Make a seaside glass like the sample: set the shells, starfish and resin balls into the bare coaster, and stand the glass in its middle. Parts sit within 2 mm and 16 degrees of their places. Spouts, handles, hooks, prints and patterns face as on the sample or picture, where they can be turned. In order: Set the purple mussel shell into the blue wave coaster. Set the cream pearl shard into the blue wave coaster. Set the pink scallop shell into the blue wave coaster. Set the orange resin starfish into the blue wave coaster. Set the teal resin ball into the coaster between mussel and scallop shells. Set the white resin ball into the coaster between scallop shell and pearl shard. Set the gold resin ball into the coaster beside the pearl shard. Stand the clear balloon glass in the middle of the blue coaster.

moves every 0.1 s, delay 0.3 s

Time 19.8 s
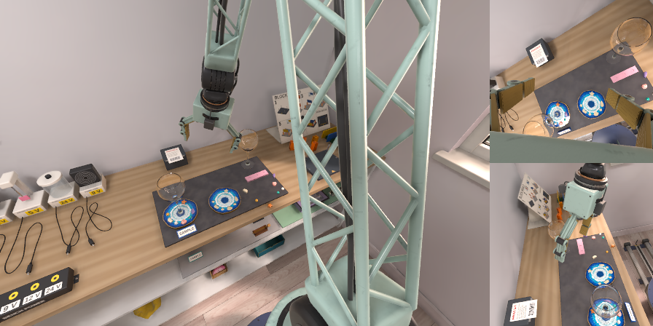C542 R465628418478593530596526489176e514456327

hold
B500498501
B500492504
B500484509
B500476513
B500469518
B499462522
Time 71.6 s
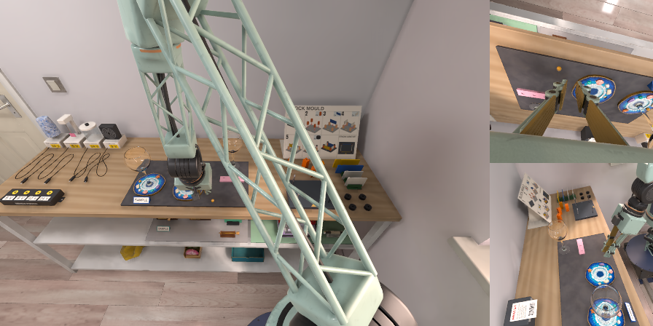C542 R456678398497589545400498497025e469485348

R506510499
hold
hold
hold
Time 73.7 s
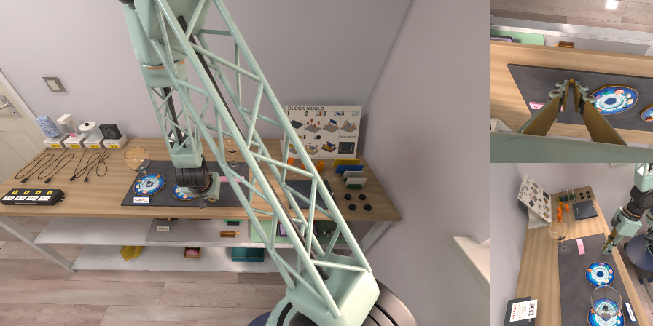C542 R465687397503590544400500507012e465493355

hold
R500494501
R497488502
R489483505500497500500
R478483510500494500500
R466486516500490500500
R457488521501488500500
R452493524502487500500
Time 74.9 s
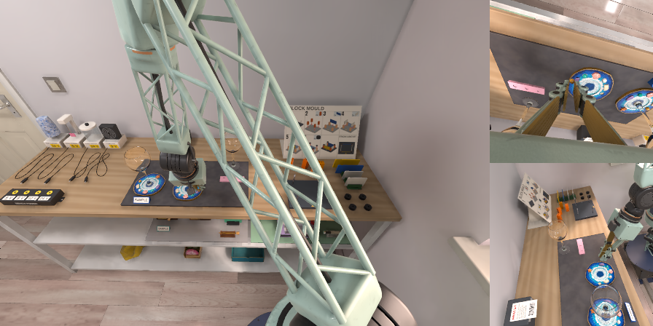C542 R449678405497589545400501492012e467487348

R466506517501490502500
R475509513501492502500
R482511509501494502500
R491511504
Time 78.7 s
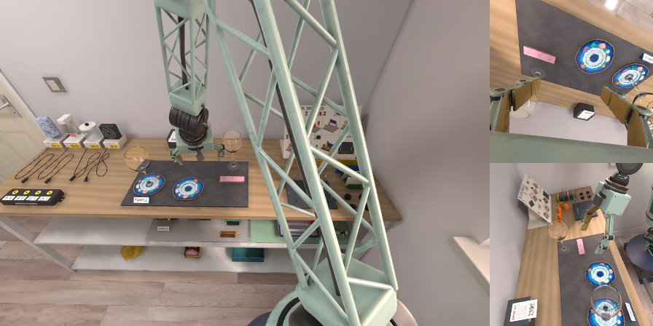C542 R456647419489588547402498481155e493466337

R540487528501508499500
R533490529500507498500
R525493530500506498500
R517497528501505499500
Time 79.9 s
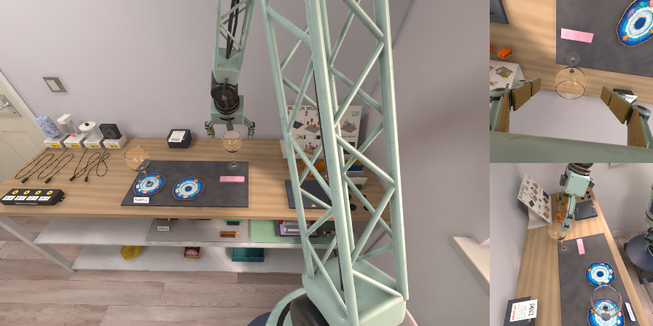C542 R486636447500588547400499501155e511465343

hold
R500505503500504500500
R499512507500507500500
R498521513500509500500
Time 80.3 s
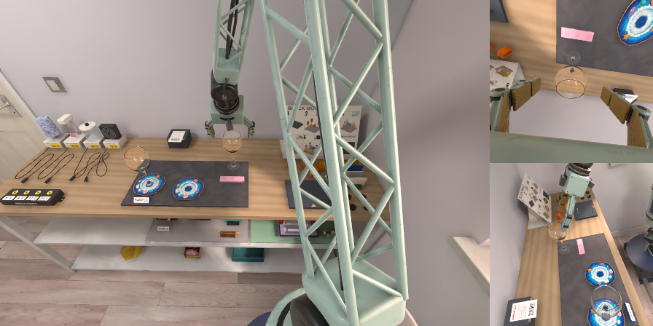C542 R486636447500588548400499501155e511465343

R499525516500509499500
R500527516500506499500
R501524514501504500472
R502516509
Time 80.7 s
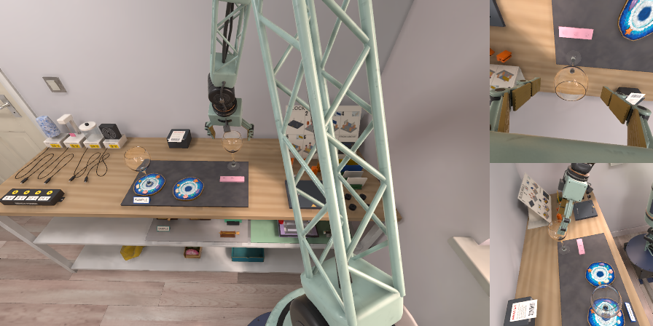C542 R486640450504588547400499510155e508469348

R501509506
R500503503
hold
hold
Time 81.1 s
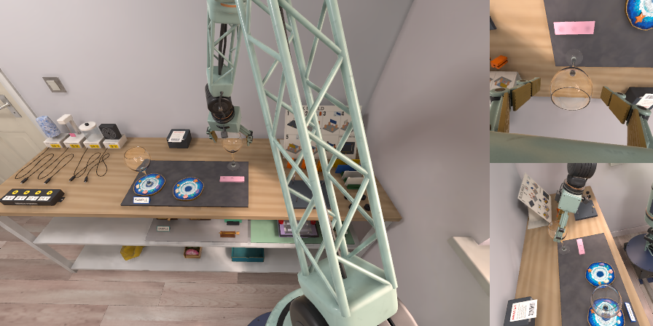C542 R486650455508588547401500517155e504476358

R500499500500500500472
R500500500
hold
hold
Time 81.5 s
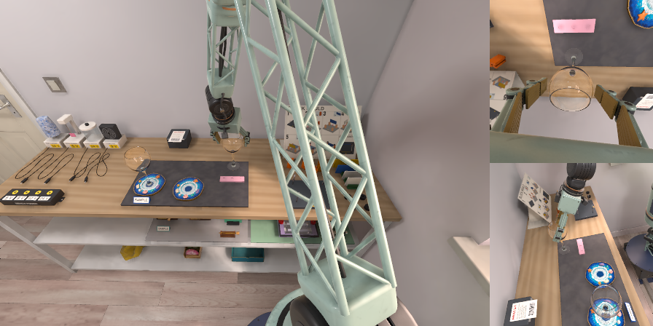C542 R486652456508588547401500517127e504477359

hold
hold
R500496500
R499492499
R496487497
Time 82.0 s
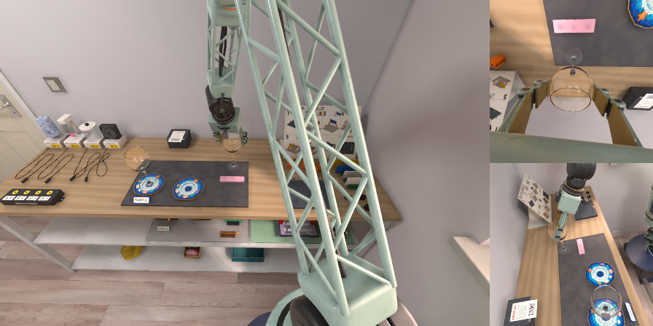C542 R486651456508588547401500517101e504477359

R492485493500498500500
R485485488500497499500
R479487483500496500500
R473490480500495500500
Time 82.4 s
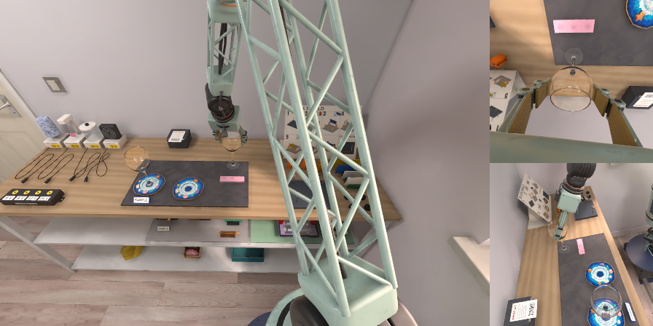C542 R486649456508588547401500517101e504475356

R472491477500495500500
R469493475500494500500
R469495475500494500500
R469497475499494500500
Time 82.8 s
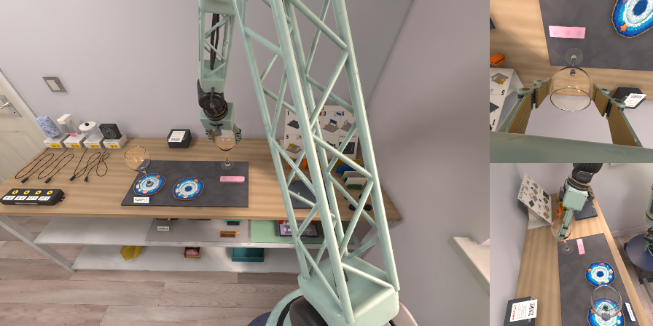C542 R478643449505588548401500511101e501471349

R469497475499494500500
R469499475499494501500
R469500475499494501500
R469501475499494500500
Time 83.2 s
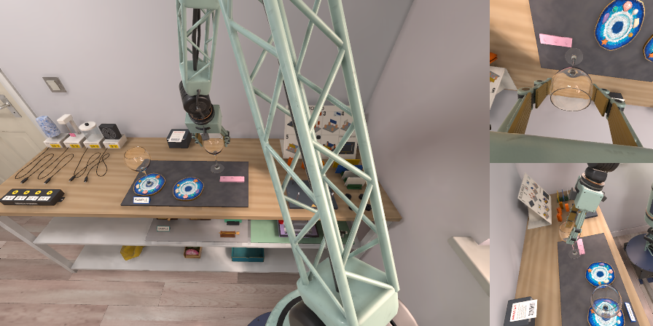C542 R464641439502587549400501503101e496468342

R469502476499494500500
R471502477499494501500
R474503479499495501500
R477504481499495501500
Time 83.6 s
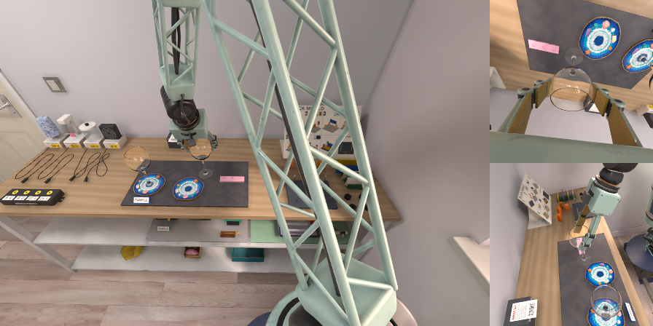C542 R451641429498588548400501494101e490467336

R479505483500496501500
R483506486500496501500
R486508488499497500500
R491509492499498500500
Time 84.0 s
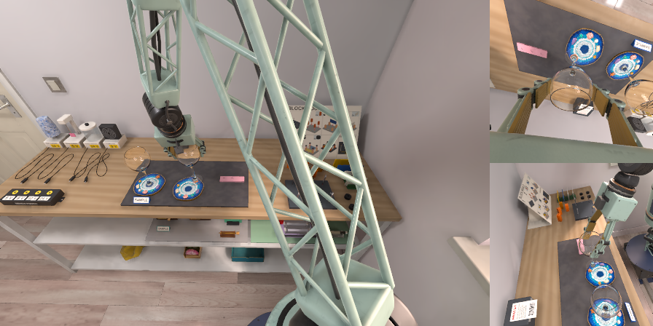C542 R439642420495588548401501487101e484467332

R494509495
R498508498
R499506499
hold
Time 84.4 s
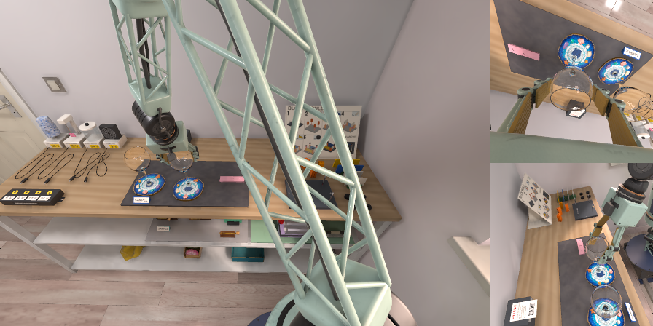C542 R434645415493588548401501483101e480469331

R500500500
hold
hold
R500500499500499500500
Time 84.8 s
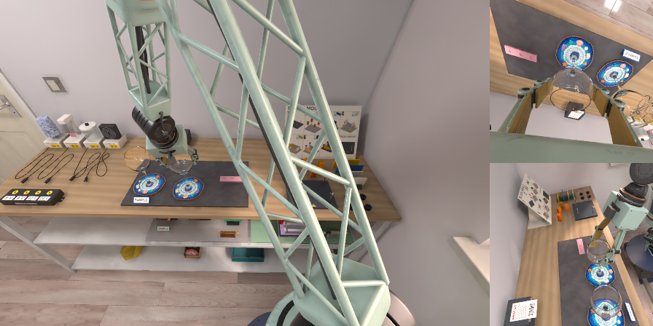C542 R432648414492588547402501483101e478470332

R499501499
R499503500
R499505500
R500504500
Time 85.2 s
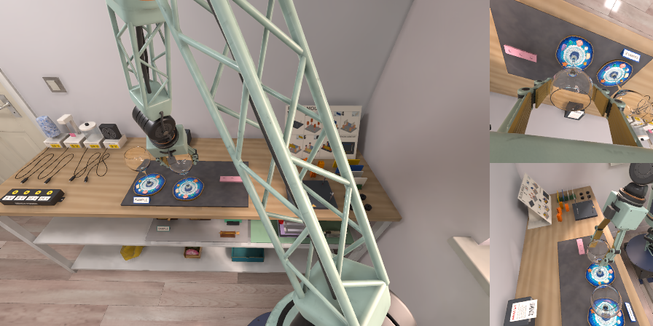C542 R432648414492588547402501483101e478470332

R500503500
hold
hold
hold
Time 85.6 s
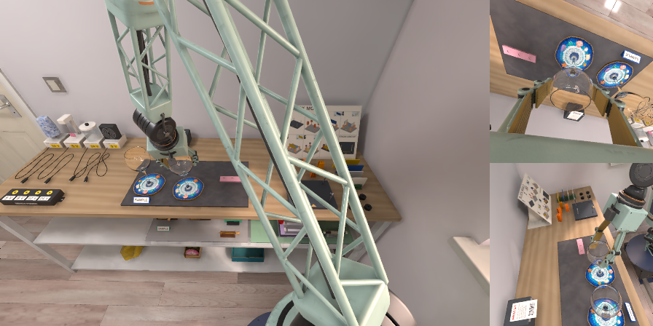C542 R432650414492588547402501482101e477471333

R500500500500500500519
hold
hold
hold
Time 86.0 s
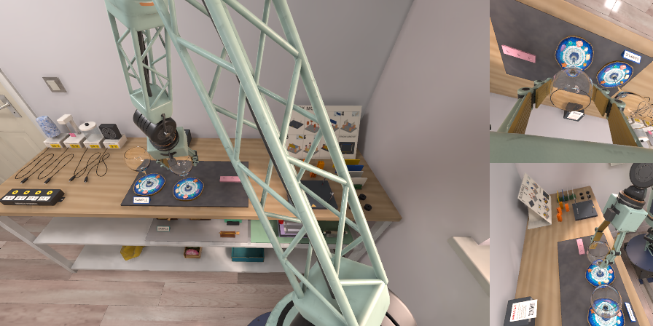C542 R432650414492588547402501482101e477472334

R501499499500500500519
R501497498
R501491495
R501485491
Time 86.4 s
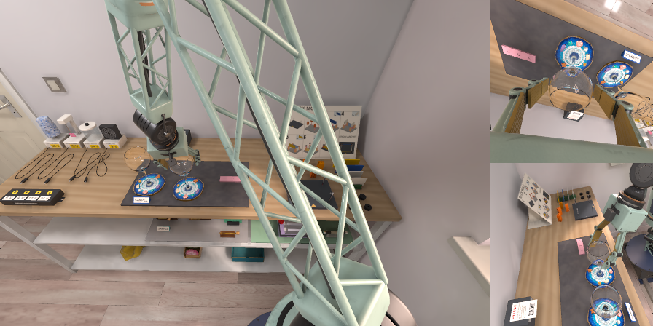C542 R432650414492588547402501482124e477472334

R502477487
R503471484
R504466481
R504463480
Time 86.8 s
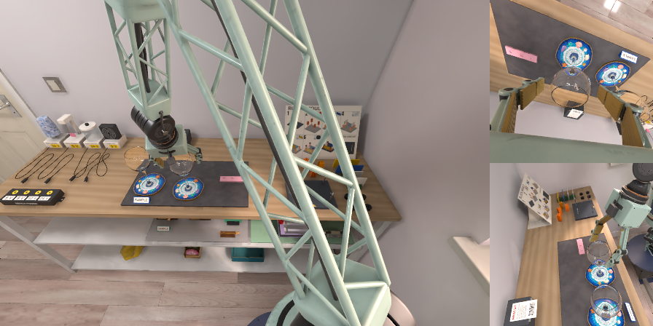C542 R433645412492588547402500482140e479469330

R504464480
R503468482
R502474486
R502481490
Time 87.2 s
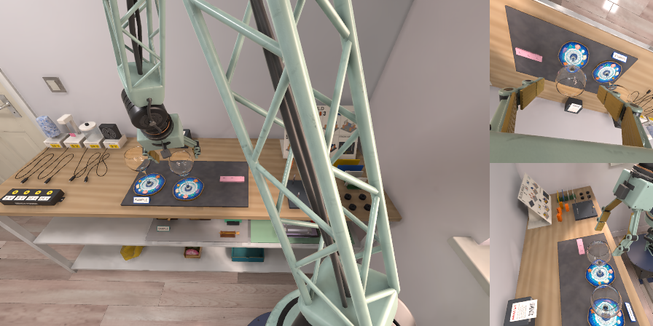C542 R434630404491587548402500482140e487460318

R501489493
hold
hold
hold
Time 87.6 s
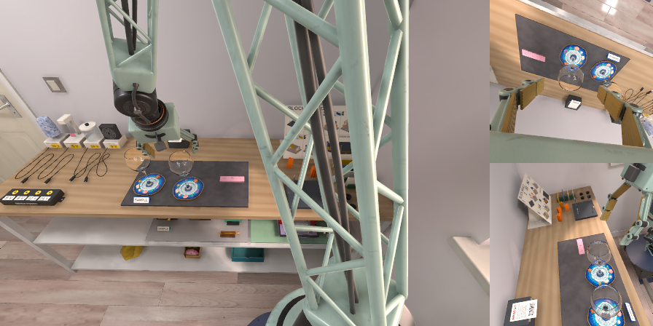C542 R435620398491587548402500482140e495454308

hold
hold
hold
hold
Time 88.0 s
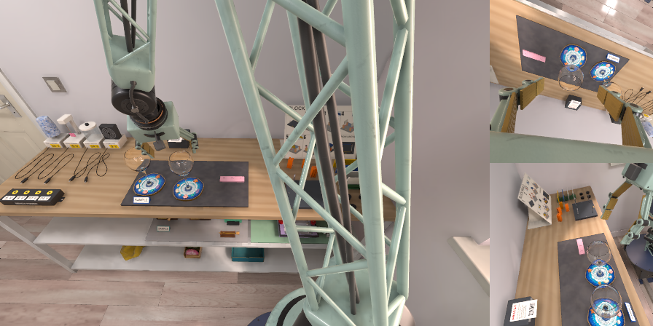C542 R435620398492588547402500482140e496453307

hold
hold
hold
hold
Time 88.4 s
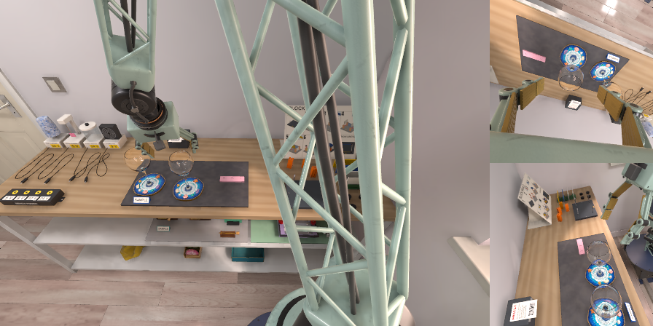C542 R435620398492588547402500482140e496453307

hold
hold
hold
hold
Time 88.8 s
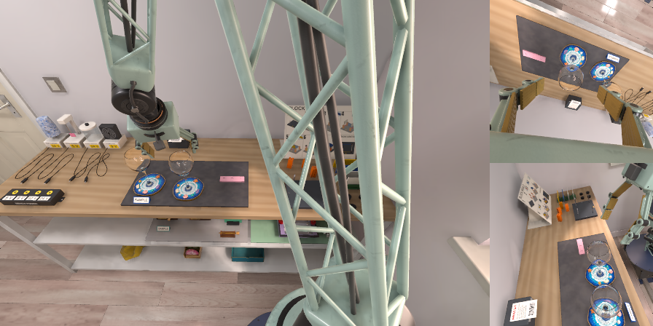C542 R435620398492588547402500482140e496453307

done
